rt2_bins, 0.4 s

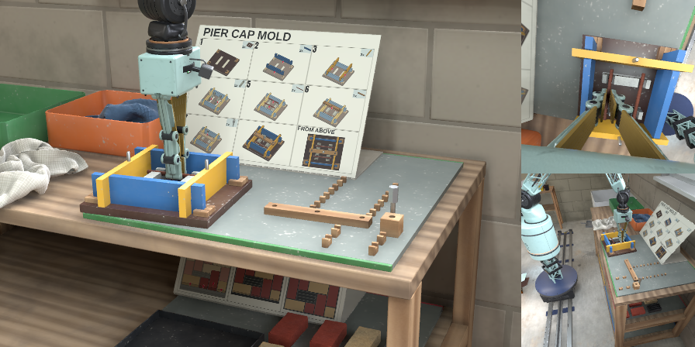R 420 -637 69, 0 0 -100, -85 52 0, 8. Base. Camera -1164 -519 603, 93 -17 -33, -19 -98 -2

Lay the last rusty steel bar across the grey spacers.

0 128 128 128 128 128 128 229 128 128 128
